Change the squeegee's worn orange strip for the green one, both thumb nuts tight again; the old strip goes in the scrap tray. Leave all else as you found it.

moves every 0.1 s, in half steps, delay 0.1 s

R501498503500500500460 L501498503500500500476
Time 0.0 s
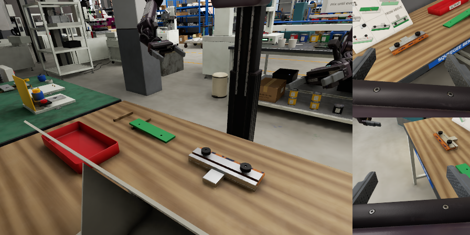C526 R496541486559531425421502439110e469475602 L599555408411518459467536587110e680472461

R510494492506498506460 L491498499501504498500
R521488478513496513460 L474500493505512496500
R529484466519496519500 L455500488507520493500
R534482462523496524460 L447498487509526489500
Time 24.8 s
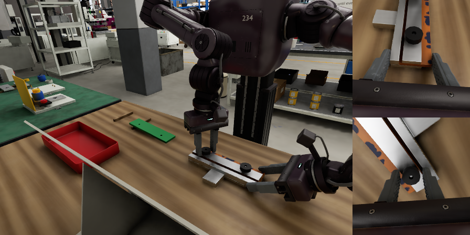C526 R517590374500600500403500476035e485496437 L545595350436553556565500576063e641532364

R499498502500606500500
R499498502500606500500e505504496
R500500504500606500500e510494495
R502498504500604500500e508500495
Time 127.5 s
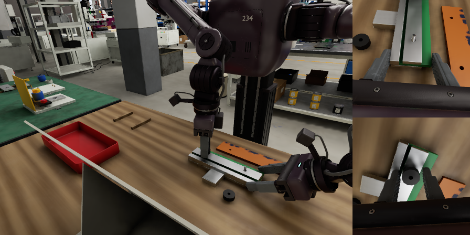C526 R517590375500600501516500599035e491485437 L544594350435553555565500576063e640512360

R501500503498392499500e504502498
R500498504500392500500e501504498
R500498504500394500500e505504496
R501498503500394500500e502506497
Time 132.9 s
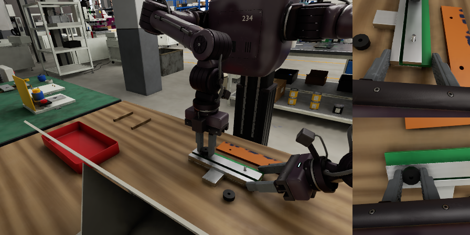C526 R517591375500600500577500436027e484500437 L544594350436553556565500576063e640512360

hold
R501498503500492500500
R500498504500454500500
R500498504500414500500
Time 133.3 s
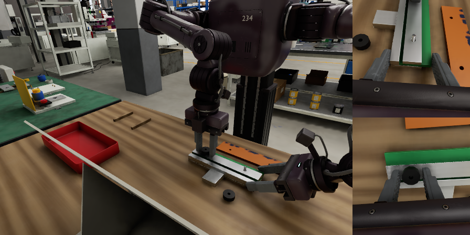C526 R517591375500600500578500438035e484500437 L544594350436553555565500576063e640512360

R501500503500394500500
R501498503500392500500e517472496
R501498503500392500500
R501498503500392500500e521468497
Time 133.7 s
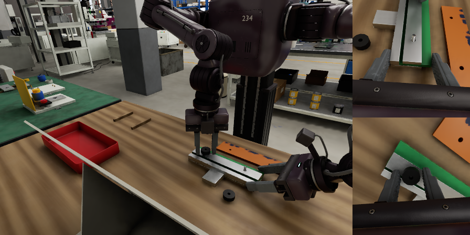C526 R517591375499600500600500506035e486495437 L544594350436553555565500576063e640512360

R500498504501392498500
R498498503500392500500
R501500503498392499500e523472498
R501498503500394500500e518482498
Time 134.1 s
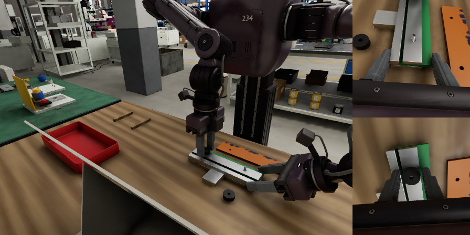C526 R517591375500600501570500571035e490488437 L544594350436553555565500576063e640512360

R500496504500394500500e507500497
R501498503500392500500e501506498
R499500502500392500500e501504498
R501500503500392500500e508500495
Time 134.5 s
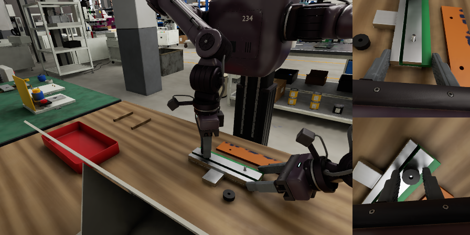C526 R517591375500600500485500599035e491485437 L544594350436553555565500576063e640512360

R501498503500394500500e504500498
R501498503498394499500e501504498
R498500503498392499500e499506497
R498498503500392500500e501504498
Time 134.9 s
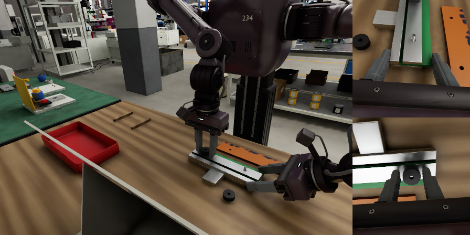C526 R517591375500600500417500556035e491485437 L544594350436553555565500576063e640512360

R501498503500392500500e507500497
R501498503500392500500e508502495
R501498503500392500500e504502498
R501498503500392500500e499508497
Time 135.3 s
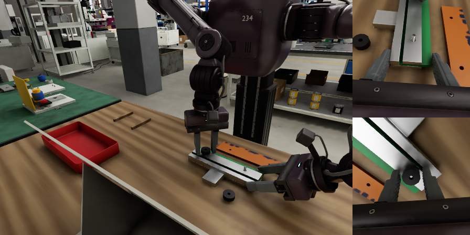C526 R517591375500600500403500476035e492485437 L544594350436553555565500576063e640512360

R500500504500392500500e502506497
R500500504500392500500e504502498
R501498503500392500500e504502498
R499498502500394500477e504502498
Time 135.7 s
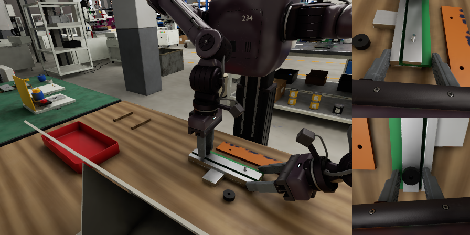C526 R517591375500600500452500412035e492485437 L544594350436553555565500576063e640512360

R501498503500394500500e504502498
R501498503500400500500
R501498503500438500500
R499498502500478500500
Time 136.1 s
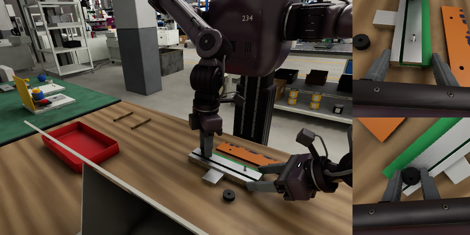C526 R517591375500600500529500404027e493484437 L544594350436553555565500576063e640512360

hold
hold
hold
hold
R499498502500548500500
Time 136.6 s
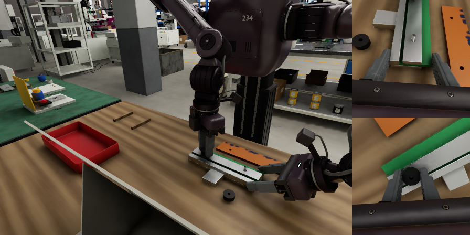C526 R517591375500600500539500408027e493483437 L544594350436553555565500576063e640512360

R499498502500594500500
R500498504500606500500
R500498504500608500500
R500498504500608500500
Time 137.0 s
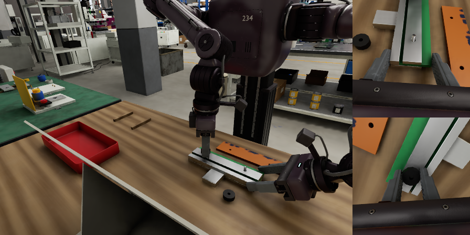C526 R517591374500600500474500403027e490488437 L544594350436553555565500576063e640512360

R500498504500608500500
R500498504500608500500
R500498504500606500500
R500498504500606500500e500518496
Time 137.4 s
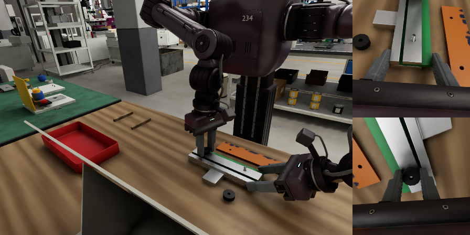C526 R517591375500600500411500454027e486495437 L544594350436553556565500576063e640512360

R500498504500608500500e505504496
R500498504500608500500e505504496
R500498504500608500500e505504496
R501498503500608500500e505504496
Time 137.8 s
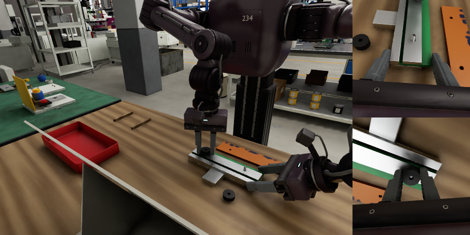C526 R517591375500600500406500534027e485497437 L544594351436553556565500576063e640512360

R501498503500608500500e509502494
R501498503500608500500e507496497
R501498503500608500500e508500495
R501498503500608500500e505504496
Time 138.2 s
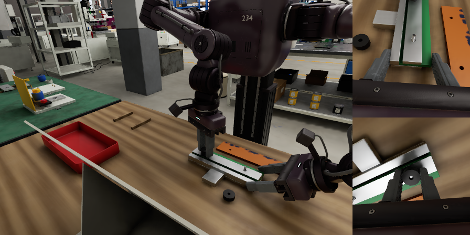C526 R517591375500600500462500592027e485497437 L544594350436553556565500576063e640512359

R501498503500608500500e505504496
R501498503500608500500e508500495
R501498503500608500500e508502495
R501498503500608500500e505506496
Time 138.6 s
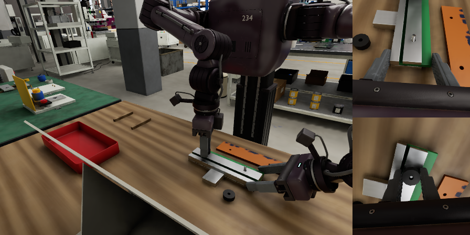C526 R517591375500600500543500590027e485497437 L544594350436553556565500576063e640512360

R501498503500608500500e505506496
R501498503500608500500e505504496
R501498503500606500500e508498495
R501498503500608500500e504502498
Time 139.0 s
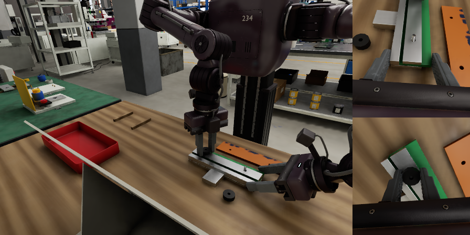C526 R517591375500600500595500530027e485497437 L544594350436553555565500576063e640512360

R501498503500608500500
R499498502500608500500e497526498
R498498503500600500510
R500498504500562500508
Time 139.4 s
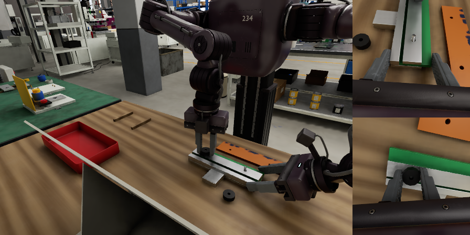C526 R517591375500600500587500451027e484500437 L544594350435553555565500576063e640512360

R500498504
hold
R501500503500492500500
R501500503500454500500
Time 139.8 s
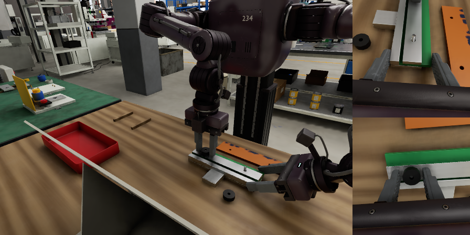C526 R517591375500600500577500436035e483502437 L544594350436553555565500576063e640512360

R501498503500414500500e512478496
R500498504500396500500
R500498504500392500500
R500498504500392500500e516470498
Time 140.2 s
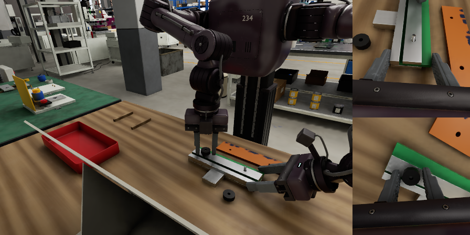C526 R517591375500600500600500496035e485498437 L544594350436553555565500576063e640512360

R501498503500392500500
R501498503500392500500
R501498503500392500500e521470497
R498498503498394499500
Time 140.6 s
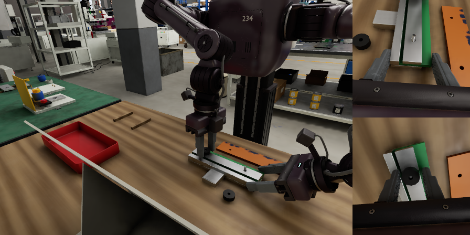C526 R517591375500600500570500571035e488492437 L544594350436553555565500576063e640512360

R500498504500394500500
R500498504500392500500
R501498503500392500500e509498497
R501498503500392500500e499510497
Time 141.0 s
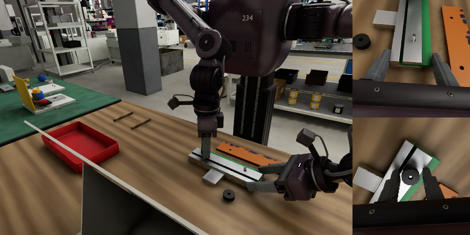C526 R517591375500600500495500600035e492485437 L544594350435553555565500576063e640512360

R499498502500394500500e505504496
R501498503500392500500e507500497
R501498503500392500500e505504496
R500500504500394500500e499508497
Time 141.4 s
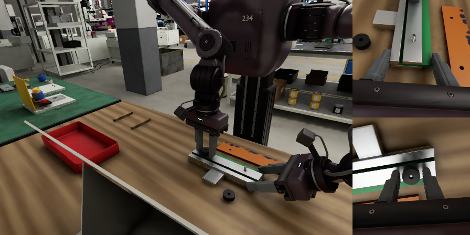C526 R517591375500600500423499564035e492485437 L544594350435553555565500576063e640512360

R500500504498392499500e499506497
R501498503498392499500e504502498
R499498502500392500500e507500497
R500498504500392500500e505504496
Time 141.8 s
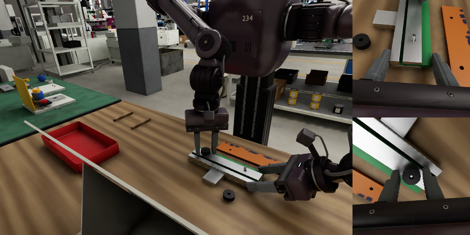C526 R517591375500600500401500487035e491485437 L544594350435553555565500576063e640512360

R501498503500392500500e502506497
R498498503500394500500e503506495
R499498502500394500500e505502496
R501500503500392500500e507502497
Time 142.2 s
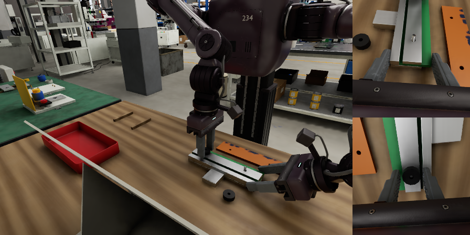C526 R517591375500600500442500418035e491485437 L544594350435553555565500576063e640512360

R500498504500392500477e507502497
R500498504500392500500
R501498503500400500500
R501498503500438500500
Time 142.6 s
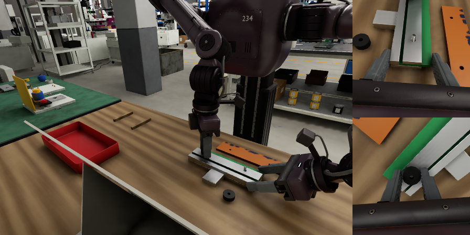C526 R517591375500600500521500402028e493483437 L544594350436553555565500576063e640512360

R501498503500478500500
hold
hold
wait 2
R501498503500548500500
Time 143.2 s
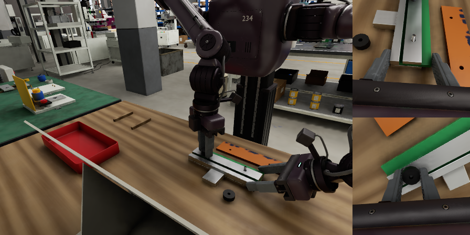C526 R517591375500600500539500408027e495481437 L544594350436553555565500576063e640512360

R501498503500594500500
R501498503500606500500
R501498503500608500500
R501498503500608500500
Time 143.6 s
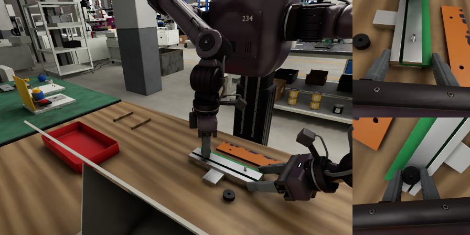C526 R517591375500600500484500401027e491486437 L544594350436553556566500576063e640512360

R501498503500608500500
R499498502498608499500
R499498502498608499500
R499498502500608500500
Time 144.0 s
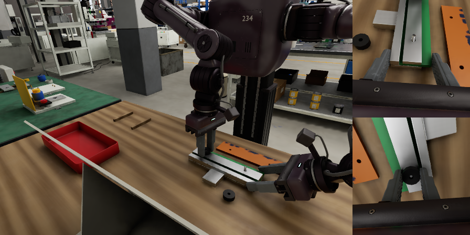C526 R517591375500600500416500445027e487493437 L544594350436553556565500576063e640512360

R501498503500608500500e497518498
R501498503500608500500e505504496
R501498503500608500500e504502498
R499498502500608500500e504502498
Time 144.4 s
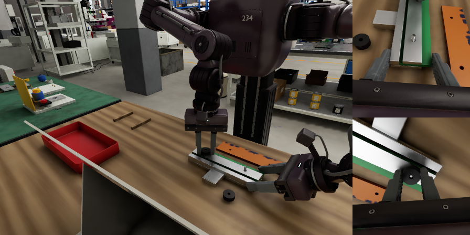C526 R517591375500600500403500525027e485497437 L544594350436553555565500576063e640512360

R498498503500608500500e504500498
R498498503499608502500e505504496
R500498504500608500500e505504496 L501498503500502500500
R498498503500608500500e505504496
